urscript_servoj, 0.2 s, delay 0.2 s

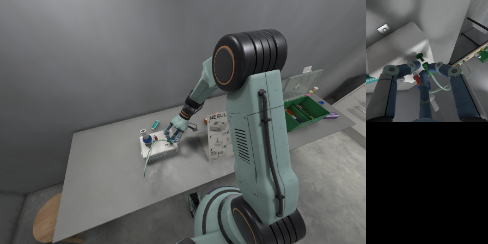R joints -7 33 112 45 59 -163, 350 204 128, -37 58 -73, -56 48 67, 14, tips 0 -24 146, 10 4 143, -10 -2 143. Torso joints 290. Base. Camera 42 196 730, 56 -11 -82, -20 -98 0
servoj([-0.1248, 0.5842, 1.9503, 0.7920, 1.0324, -2.8398])
rq_move(230)
set_thumb([0.000, -0.024, 0.146])
set_index([0.010, 0.004, 0.143])
set_middle([-0.010, -0.002, 0.143])
set_torso([0.290])
set_base([0.000, 0.000, 0.0000])

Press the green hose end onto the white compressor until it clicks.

servoj([-0.1253, 0.5899, 1.9501, 0.7955, 1.0286, -2.8446])
rq_move(255)
set_thumb([0.000, -0.023, 0.147])
set_index([-0.004, -0.001, 0.135])
set_middle([0.005, 0.000, 0.135])
